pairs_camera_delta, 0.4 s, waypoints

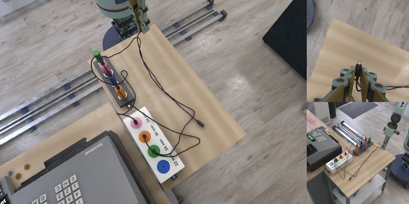R -42 -306 698, 17 53 83, 70 53 -47, 12. Camera 705, -4 -33 -94

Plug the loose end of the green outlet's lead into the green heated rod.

position x=-62 y=+16 z=-31 rotation rx=-13.9 ry=-5.9 rz=+25.1 grip=-12
